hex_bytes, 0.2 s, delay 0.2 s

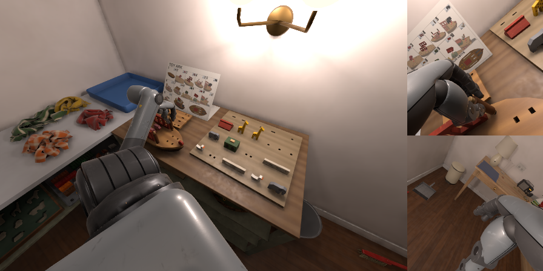R 562 273 -192, 0 100 0, 86 0 -50, 96, tips 17 -13 122, 29 106 123, 6 107 125, -18 107 121. L -177 473 576, 0 100 3, -55 3 -84, 9, tips 17 -33 123, 25 -58 125, 6 -59 124, -14 -42 57. Base. Head 52 46. Camera 613, 0 72 70, 100 0 0

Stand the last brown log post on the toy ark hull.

80080080080080080000080080080080080080080080080080080080080280082E800800800FFF800800800800800800800800800800800800800800800800800
